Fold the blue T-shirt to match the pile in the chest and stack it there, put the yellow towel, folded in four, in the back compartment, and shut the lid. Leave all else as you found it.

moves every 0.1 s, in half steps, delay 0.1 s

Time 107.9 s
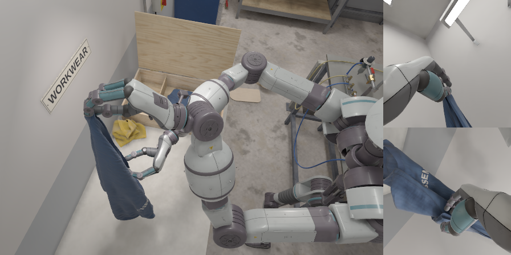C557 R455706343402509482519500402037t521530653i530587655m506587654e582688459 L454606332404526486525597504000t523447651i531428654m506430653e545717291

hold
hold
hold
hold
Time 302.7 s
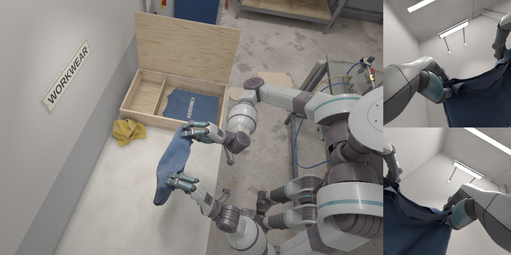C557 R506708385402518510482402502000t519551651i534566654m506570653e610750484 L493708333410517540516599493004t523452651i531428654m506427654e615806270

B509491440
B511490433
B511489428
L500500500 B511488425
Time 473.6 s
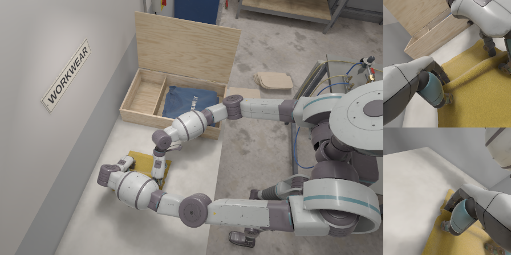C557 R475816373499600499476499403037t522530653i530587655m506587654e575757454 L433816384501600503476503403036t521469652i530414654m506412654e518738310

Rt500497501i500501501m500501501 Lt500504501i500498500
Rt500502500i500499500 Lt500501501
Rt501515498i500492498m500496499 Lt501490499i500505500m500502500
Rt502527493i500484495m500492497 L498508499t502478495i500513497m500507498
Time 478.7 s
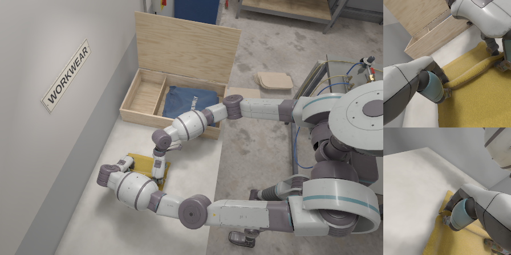C557 R476814373500600499476499403006t522548652i531573654m506575654e575757455 L433814384502600504476504403004t522452652i529427654m505428654e518739306

R507454505505498498500 L510454501506498500500
R515454505505498498500 L515454505507498498500m501510496
R519456511505498498500 L518456510508498496500
R518452515t503530487 L518454515508498496500i501523491
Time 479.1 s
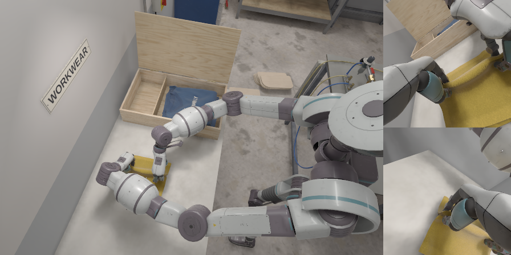C557 R478805374501600503477503403006t522547652i531573654m506574654e574753458 L435804385502600507477508403004t522452652i528427654m505428654e518740299

R519452517503498499500 L520454515507498498500m501510495
R523456519505498498500 L522458516505498498500e500498468
R524456521505498498500e505472529 L523458519505500498500
R524458527505498498500 L524460521507500498500
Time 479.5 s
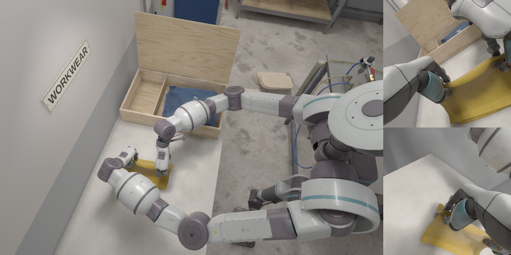C557 R483793379501600507478507403006t522547652i531573654m506574654e576747465 L440792389502599512479512403004t524453652i533428655m506429654e518740290

R525466532503498497500 L526468528507498498500
R527472537503498497500 L527476533505498498500
R525472538505496498500 L526474534505498498500
R516480527 L517480523
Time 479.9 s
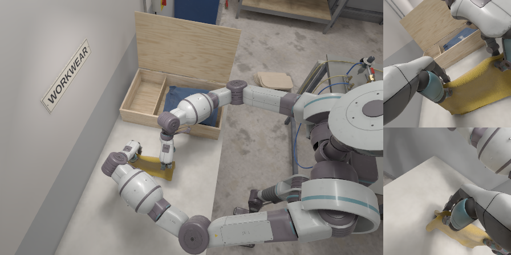C557 R488786387502599510480510403006t522547652i531573654m506574654e579743472 L445785395503599516480517403004t524453652i533428655m506429654e519741288

R509496510
R502504501 L500502500
hold
hold
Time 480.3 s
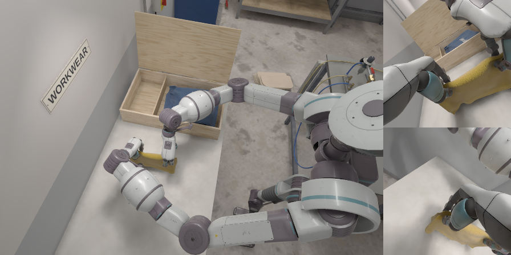C557 R489785388502599510481511402006t522547652i531573654m506574654e580742473 L446784396504599517481517403004t524453652i533428655m506429654e519741288

hold
L502502501
L502504501
hold
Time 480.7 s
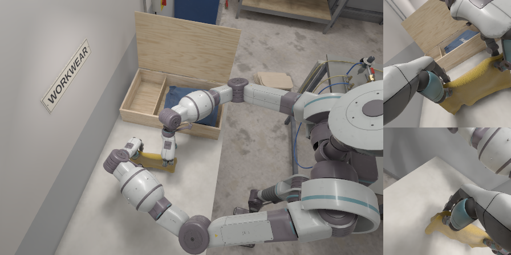C557 R489785388502599510481511402006t522547652i531573654m506574654e580742473 L446785397504599517481517403004t524453652i533428655m506429654e519741288

hold
hold
hold
hold
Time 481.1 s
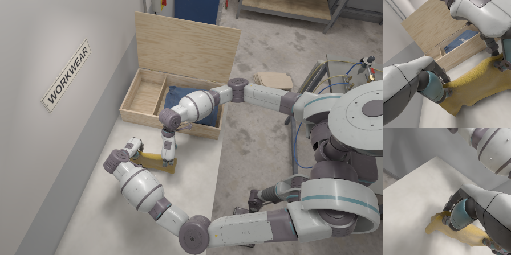C557 R489785388502599510481511402006t522547652i531573654m506574654e580742473 L446785397504599517481517403004t524453652i533428655m506429654e519741288

hold
hold
hold
hold
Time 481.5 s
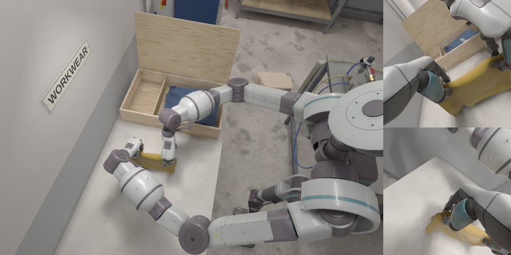C557 R489785388502599510481511402006t522547652i531573654m506574654e580742473 L446785397504599517481517403004t524452652i533428655m506429654e519741288

hold
hold
hold
hold
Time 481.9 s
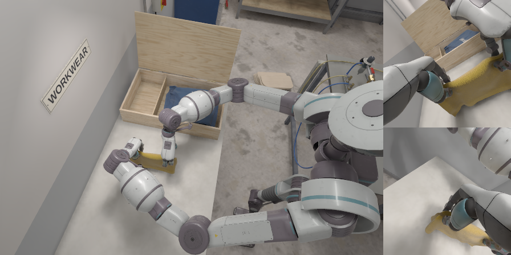C557 R489785388502599510481511402006t522547652i531573654m506574654e580742473 L446785397504599517481517403004t524452652i533428655m506429654e519741288

hold
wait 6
R499494496 L499494496500498500500
R498488489 L499488489500496500500
R497484484 L497486484502496501500
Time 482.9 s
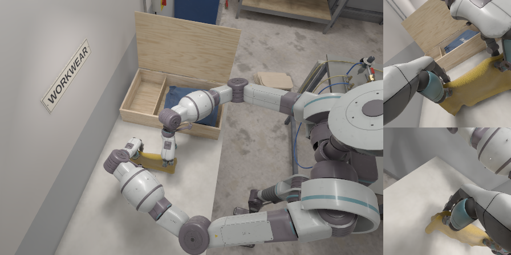C557 R489784387502599510481511402006t522547652i531573654m506574654e579742472 L446784396503599517482517403004t524452652i533428655m506429654e519741287

R498490482 L498490480502496501500
R497496478 L497496478502496501500
R495500471502502501500 L495502473504496499500
R495504466504500499500 L495506466
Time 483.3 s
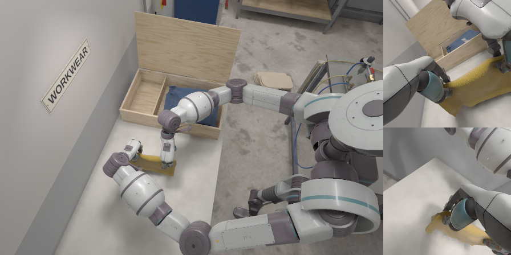C557 R488783382502599511480511403006t522547652i531573654m506574654e576742469 L445782391503598519485519403004t524452652i533428655m506429654e520742282

R494510462506500500500 L496512463504500499500
R494514458506500500500 L493512459507498498500e509508467
R494518456507500498500 L494520456507498498500
R494522456507500498500e473498467 L495524454507498498500
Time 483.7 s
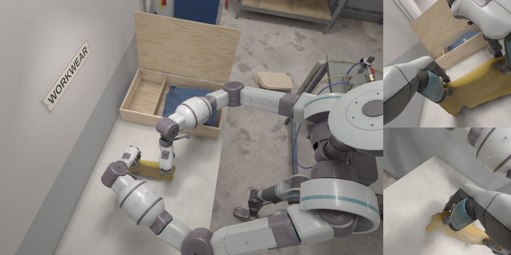C557 R487786374503599516480516403006t522547652i531573654m506574654e571742463 L444785383503597523486523404004t524452652i533428655m506429654e522744275

R492524455506500500500e476498466 L494526456507498498500i496523490
R494526456506500500500 L494526458507498498500
R494526458506500500500 L494528458506498500500t502470487m501511495
R493530459505500498500 L494530458506498500500
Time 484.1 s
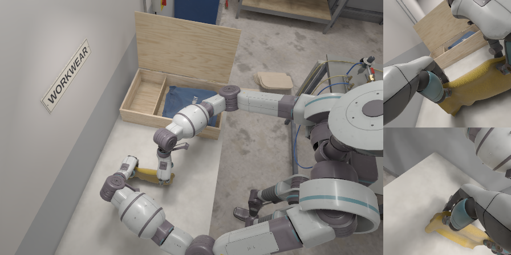C557 R486791365504598521480521404006t522547652i531572654m506574654e566742455 L443791373504596528488528405004t521452652i528427655m506429654e525748269

R493530459505500498500 L495530460506500500500
R494528462506498500500 L494528462506500500500
R496528463506498500500 L493530464504498499500
R495530465504500499500 L495528465505498498500i501524490
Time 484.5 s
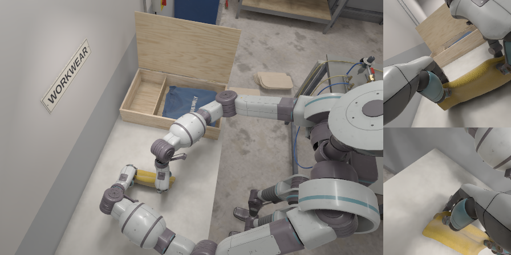C557 R484798357505597525481525405006t522546652i531572654m506573654e562744447 L441798365504595532488532406004t521452652i528427655m506429654e528752266

R495528465504500499500 L497526467504498499500
R496528469504500499500 L496528469504498499500m500511495
R496526469504500499500 L495528471504498499500
R495526471504500501500 L495528471504500499500
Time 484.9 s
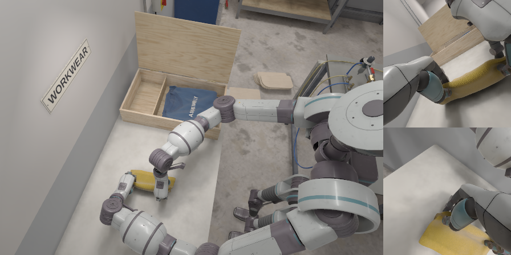C557 R483804350506596528481529406006t522546652i531572654m506573654e560746439 L440803359504593536490536407004t522452652i529427655m506429654e531754264

R495526471504500501500 L495528471504500499500t504470487
R497526472504500499500 L497526473504498499500e505504491
R497524472506500500500 L497526473504498499500
R497526473506500500500t503532486 L497526472504498499500
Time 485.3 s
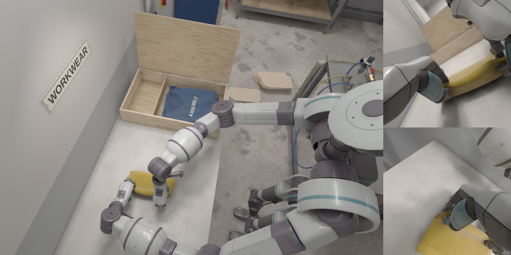C557 R482809345507595531481531407006t522546652i531572654m506573653e558747434 L440809353504592538491538408004t522452652i529427655m506428654e532756263

R496526475 L498526476504498499500
R497516484 L499516485
L499506496
hold
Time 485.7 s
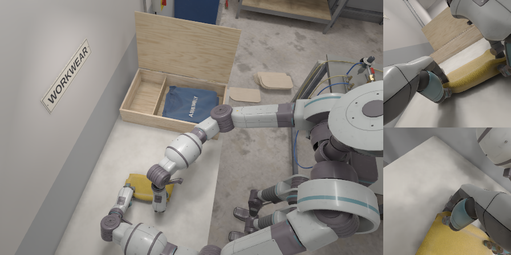C557 R481813340507594533481533408006t522546652i531572654m506573653e557748428 L439813349504591541491541409003t522451652i529427655m506428654e533757263

hold
hold
hold
L498498499
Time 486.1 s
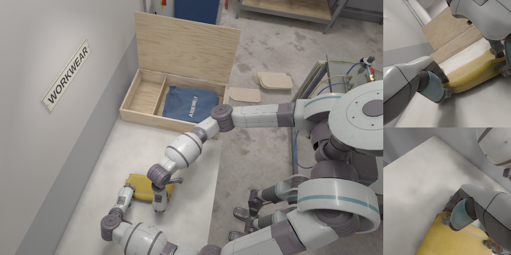C557 R482813340506594533481533408006t522546652i531572654m506573653e557748428 L439813349504591540491541409003t521451652i529427655m506428654e533757263

R500500500503500499500 L498498499
hold
R500500500
Re498494506
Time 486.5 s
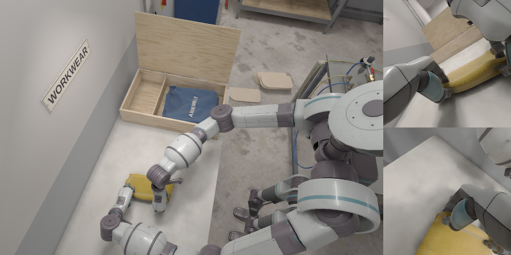C557 R482813340507594534481534408006t522546652i531572654m506573653e557748428 L439813349504591540491541409004t522451652i529427655m506428654e533757263

hold
R498502495507500498500 L498502493506498500500
R496506482518498496500 L495504483517498500500
R495508471525498494500e469468432 L495510473523496500500
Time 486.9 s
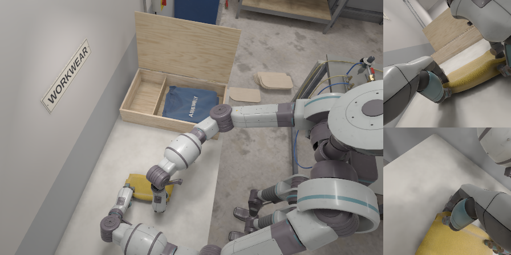C557 R481813340508592539482540410006t522546652i531572654m506573653e554745424 L439813348504589545492545411003t522451652i529427655m506428654e533758263

R494510468529500495500e467460423 L492512470526496498500
R492508470529500495500i498480492e472464416 L492512470524496498500
R493510472530498493500m501490496 L494510475524496498500
R496508480523498495500 L496510482520498498500
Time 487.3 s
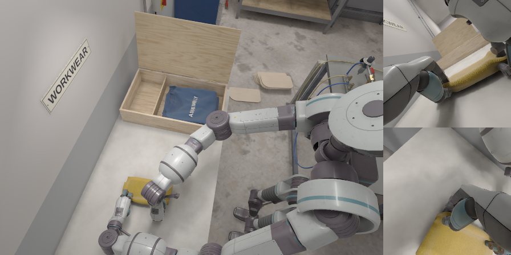C557 R480815335511583555484556419006t522545653i531571653m506572653e549739411 L437814343503581559495559420003t521451652i529426655m506428655e535760265

Ri498480492
R499498497504500501500 L498498499
Rt504534485m500490496 Li500525490
hold
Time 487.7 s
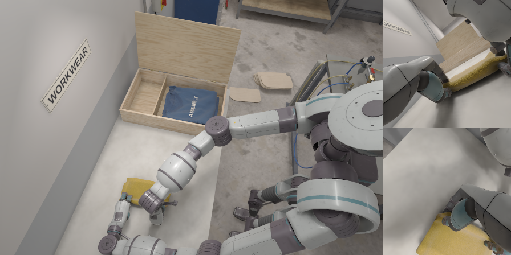C557 R480815333512578562485563424006t522544653i529570654m506572653e548737401 L437815342504576564495564424003t521451652i528426655m506428655e534761268

hold
Rt504532487i500482493m501491497
R500500500t503529489i500484494m501492498 L498498499t504478492i502519493m501509496
R500498500498500499500t502522492i500489496m501495498 Lt502494498i503508497m500502498
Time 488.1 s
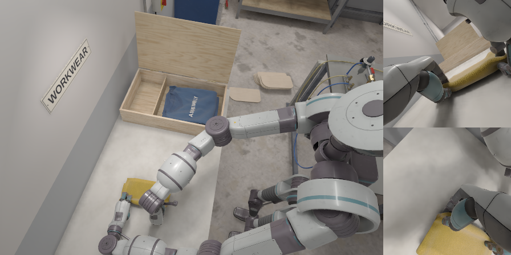C557 R480815333512578562485563424006t522544653i531570654m506571653e548737401 L437815342504577564495564424004t521451652i528426655m506428655e534761267

R500496500t500509497i499497499m500499500 Lt501504501i502502499m500500499
Rt499497500i499506501m500505501 L501498498t500509501i501497499m500496499
R499498497t499499500i499503501m500501501 Lt499506501i500500499m500499500
R499494496t500496499i500505500m500504500 L499496497t499508500i500497499m500496500
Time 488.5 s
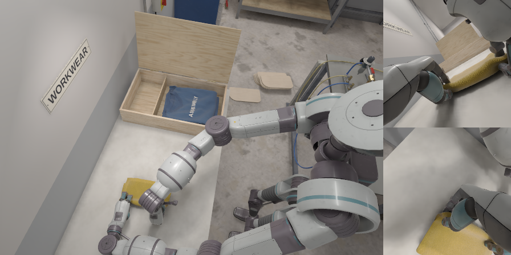C557 R480814333512578561485562423013t521541654i530575655m506575655e548737401 L437815341504577564495564424014t522459653i530425654m506425654e534761267

R500490494497500501500t500499500i500502500m500501500 L497492497t500505500i500498500m500498500
R498486493493500502500t500496500i500506500m500505500 L498488495498498499500t500508500i500495500m500495500
R498480495491500501500i500502500m500502500 L498482495496498501500t500502500i500497500m500498500
R500474494489502502500t501495500i500504500m500504500 L496476494496498501500t500503500i500495500m500495500
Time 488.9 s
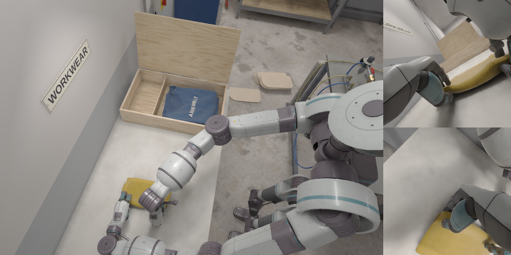C557 R479812331511581558485559421022t521537653i530579655m506579655e547737403 L436812340503578563496563423025t521466653i530421654m505421654e535761265

R503468497487502502500t501499500i500500499m500500499 L492470499496496501500t501500500i500497500m500497500
R508464507482504502500t500497500i500503500m500503500e504496554 L487466506494494500500t500503500i500495500m500494500
R512456515479510505500t500499500i500501500m500501500e505490578 L482460515492490499500t500501500i500498500m500498500
R516450522477512507500t500496500i500504500m500505500e511492591 L478454522492488499500t500504500i500495500m500495500
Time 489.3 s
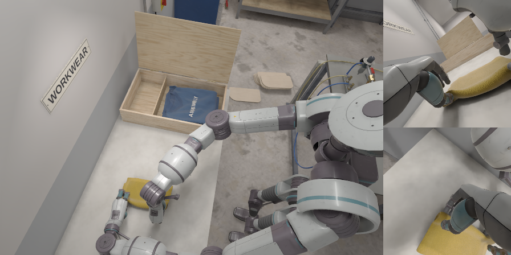C557 R481804331511588547480548415027t521534653i530581655m506581654e548735415 L433805341500580559500559420032t521468653i530416654m505416654e535759261

R519452524475512504500t500493500i500507500m500507500e517502584 L478458526492490499500t500504500
R514468515484508503500t500494500 L486470516496494501500t500504500
R504490506 L494488504497496501500
R501504496499500497500
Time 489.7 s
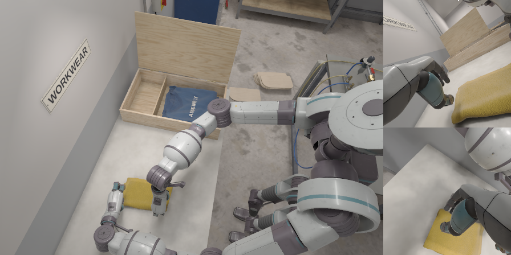C557 R484797334510593536474537411039t521528653i530588655m506588654e551736427 L430799345497583555504555417039t521472653i530412654m505412654e534757259

R497502497
hold
hold
hold
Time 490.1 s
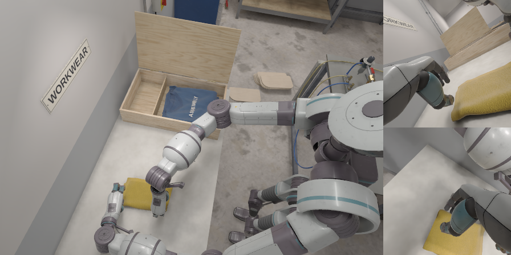C557 R483797334511593536474537411040t521528653i530588655m506588655e551736426 L430799344497583556504556417039t521472653i530412654m505412654e535757259

R502500501 L501500503
R502500501 L501500503
hold
hold
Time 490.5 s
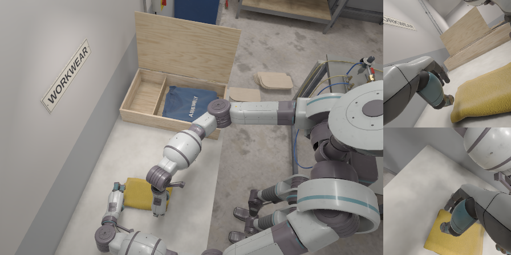C557 R484797334511593536474537411040t521528653i530588655m506588655e551736427 L430799345497583556504556417039t521472653i530412654m505412654e535758259

hold
R524496527492506504500t500499500i500501500m500501500
R550490551487510506500
R561488568483512507500t500498500i500502500m500502500
R560484565480512508500i500501500m500501500
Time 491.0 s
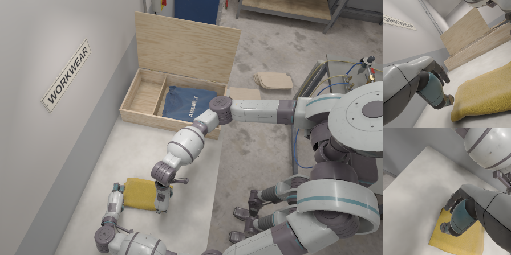C557 R490796340509595530469531410041t521527653i530589655m506589655e558740442 L430799344497583556504556417039t521472653i530412654m505412654e535758259

R561488563481512506500t500498500i500502500m500502500
R562490560483512505500i500501500e572518599
R560490559483512505500t500498500i500502500m500502500e575514594
R559488561483512507500i500501500e581516590 L500500500
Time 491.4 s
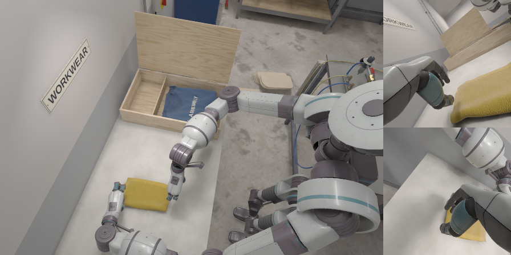C557 R503794353505599516459517410045t521526653i530591655m505591655e574744464 L430799345497583556504556417039t521472653i530412654m505412654e535757259

R559490563483514507500t500497500i500502500m500502500e587518585
R559492563483512505500t500499500i500501500m500501500e591514580
R557494562483510505500t500497500i500502500m500502500e595508575
R557498560487510508500t501499500i500501500e596504571
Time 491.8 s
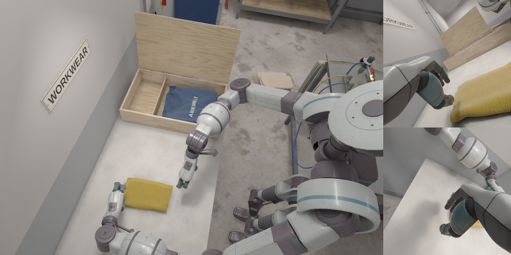C557 R515791366501600503451503413049t521523653i530593655m505593655e593747482 L430799345497583556504556417039t521472653i530412654m505412654e535757259

R557502560487510508500t501497500i500502500m500503500
R555502561487510506500t500499500i500501500m500501500
R552500563487508506500t500497500i500503500m500502500
R555502561489508509500t500499500i500501500m500501500
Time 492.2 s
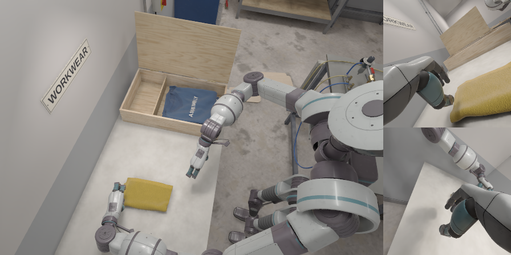C557 R527791378494600493445491417053t521521653i530595655m505595655e615747495 L430799345497583556504556417039t521472653i530412654m505412654e535758259

R556504560489510509500t500497500i500503500m500503500
R556502560487510508500t500499500i500501500m500501500
R555500561487508508500t500497500i500503500m500503500
R555500561487508508500t500499500i500501500m500501500
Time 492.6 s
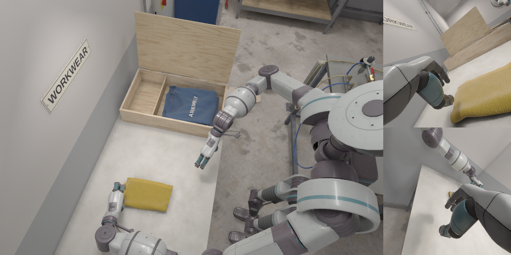C557 R539791391487598485440480422058t521519653i530597655m505597655e639741506 L430799345497583556504556417039t521472653i530412654m505412654e535758259

R556502560487510508500t500497500i500503500m500503500
R551504556489510507500
R532502536492504504500
hold
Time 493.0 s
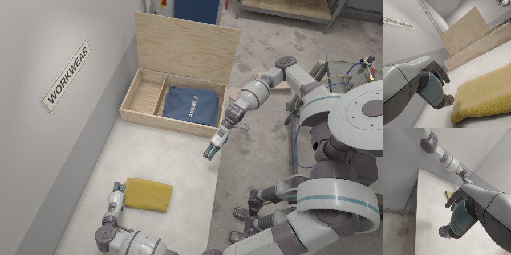C557 R550791403479595478437470429063t521517653i530600655m505600655e659730511 L431799345497583556504556417039t521472653i530412654m505412654e535758259

R498502499500500500500
hold
hold
hold
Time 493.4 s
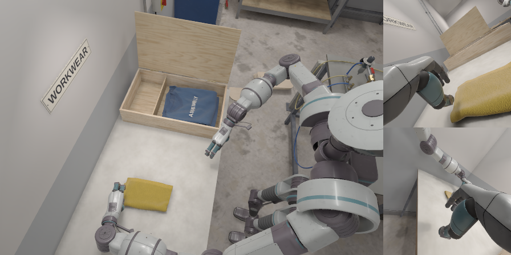C557 R550791403479595477437469429064t521516653i530600655m505601655e659730511 L430799345497583556504556417039t521472653i530412654m505412654e535758259

hold
R500500500
R499500497
hold
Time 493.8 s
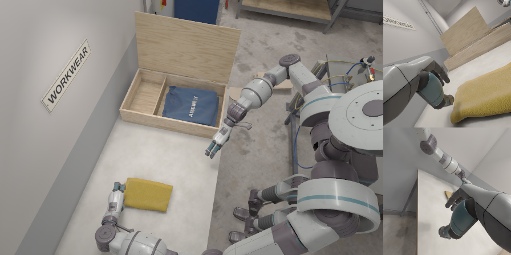C557 R550791403479595477437469429064t521516653i530600655m505601655e658730511 L431799345497583556504556417039t521472653i530412654m505412654e535758259

hold
hold
hold
L503502503499502497500
L510504508495502496500
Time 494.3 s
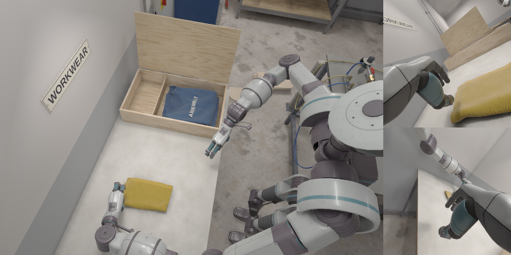C557 R550791403479595477437469429064t521516653i530600655m505601655e658731511 L431799345498583555504556417039t521472653i530412654m505412654e535758259

L518508510492502493500
L525512513489502490500e504506499
L532514517486502487500e507512505
L535514521482502485500e509514505
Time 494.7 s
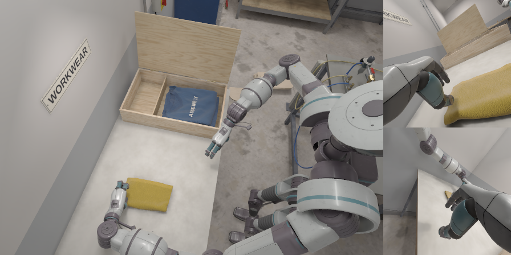C557 R550791403479595477437469429064t521516653i530600655m505601655e658731511 L435801347503587550506550413039t521472653i530412654m505412654e535758259

L540514520478500484500e509514503
L541516521474496483500e509516503
L540516518472494484500e511518504
L539514516469490485500e511518506
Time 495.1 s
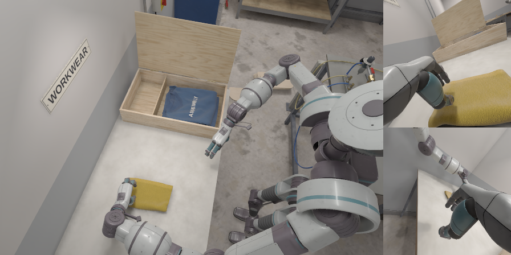C557 R550791403479595477437469429064t521516653i530600655m505601655e658731511 L445805351515594532514530406039t521472653i530412654m505412654e538762260

L537512515467486486500e513520505
L535506514468480489500e514520507
L531504513467476491500e515522505
L524496510468470493500e515520505
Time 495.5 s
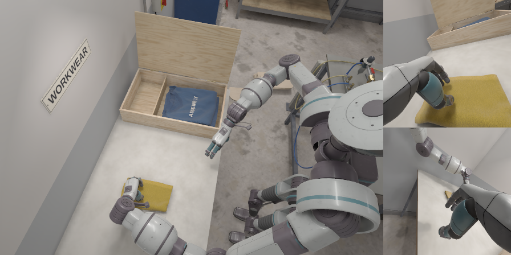C557 R550791403479595477437469429064t521516653i530600655m505601655e658730511 L453807353520597511529505404039t521472653i530412654m505412654e541767261

L519496507472466496500e515522505
L513486505476462502500e518522504
L509480503477460505500e518520504
L507478505482458509500e517520506
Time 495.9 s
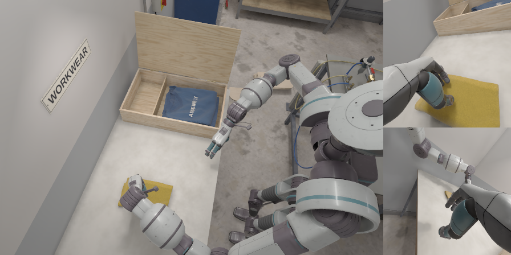C557 R550791403479595477437469429064t521516653i530600655m505601655e658731511 L455805353520598499551489415039t521472653i530412654m505412654e543770261

L503474503486458510500e518520504
L500468500489458513500e516518503
L499466497493460514500e514516503
L497466497497462514500
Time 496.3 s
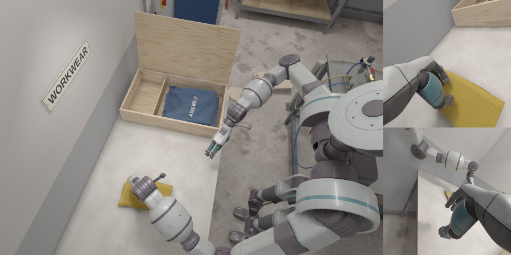C557 R550791403479595477437469429064t521516653i530600655m505601655e658731511 L455798353512599496579488439039t521472653i530412654m505412654e548775263

L497466497500464513500
L497468497500470513500
L499474497502476511500
L499478497503480510500
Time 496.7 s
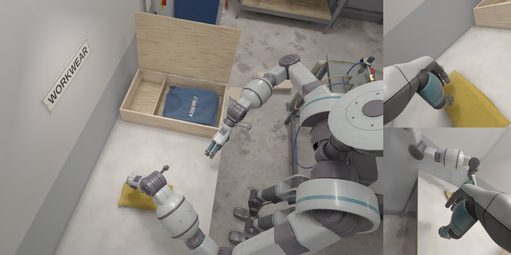C557 R550791403479595477437469429064t521516653i530600655m505601655e658731511 L454791352504600499591496460039t521472653i530412654m505412654e550777263

L498482499502486507500
L498488499501492504500
L500496500499496502500
hold
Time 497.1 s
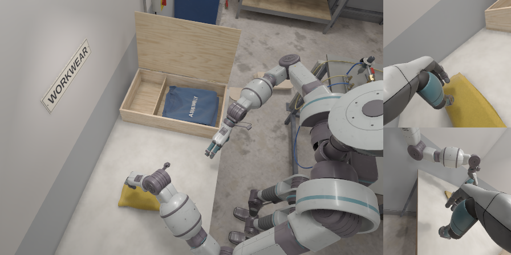C557 R550791403479595477437469429064t521516653i530600655m505601655e658731511 L454788352500600500594500467039t521472653i530412654m505412654e551778263

hold
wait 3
L499500497
L498500495
hold
